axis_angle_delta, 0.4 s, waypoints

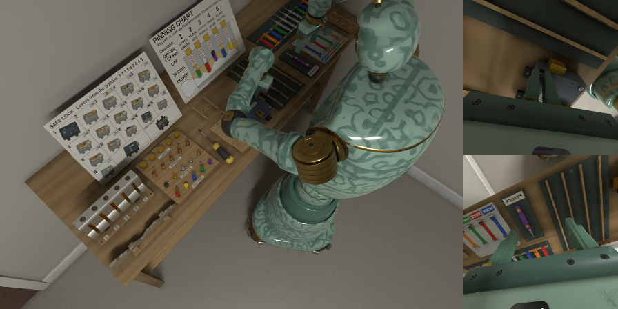R 370 -306 1048, 0 0 -100, 17 99 0, 83. L 425 -58 915, 0 0 -100, -99 -14 0, 7. Base. Camera 28 653 1950, 25 -37 -89, -78 -63 4

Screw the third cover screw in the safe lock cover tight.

right position: 0.0 0.0 0.0
left position: 0.0 0.0 -0.1; rotation: 0.37 0.93 0.05 0.5; gripper: 1.8
